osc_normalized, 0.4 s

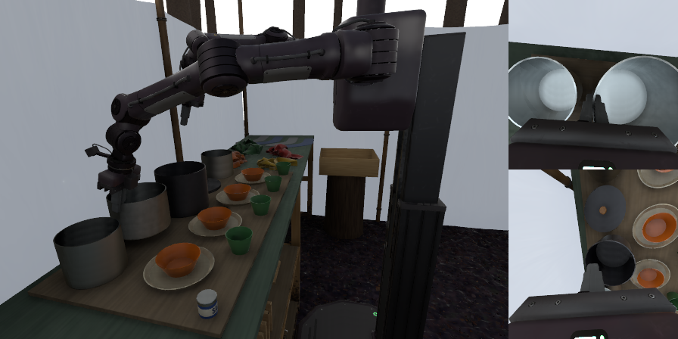R 687 -67 1135, 31 0 -95, -95 0 -31, 0. L 724 292 947, 31 0 -95, 0 -100 0, 3. Base. Camera 151 871 1266, 26 -92 -30, -96 -26 -4

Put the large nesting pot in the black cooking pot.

[-0.004, 0.001, 0.000, 0.000, 0.000, 0.000, 1.00, -0.009, -0.001, 0.499, -0.007, 0.001, 0.003, 1.00, 0.000, 0.000, 0.000]
